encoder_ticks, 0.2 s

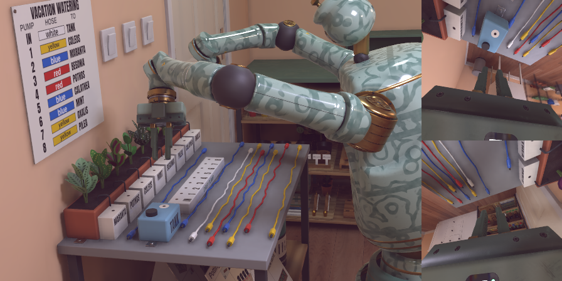R joints 133 29 -111 79 154 -146 -160, 590 -289 191, -10 -49 -86, 99 -17 -2, 19. L joints 132 29 -110 79 155 -149 -157, 592 288 194, -10 50 -86, -98 -18 1, 19. Torso joints 165. Base. Camera 106 1557 632, 26 -92 -29, -96 -26 -6
3566,2382,780,2951,3806,390,227,19,3555,2382,801,2945,3816,357,260,19,165,0,0,2048

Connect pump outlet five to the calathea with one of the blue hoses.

3593,2398,781,2989,3818,384,255,19,3587,2396,792,2984,3824,365,276,19,143,0,0,2048
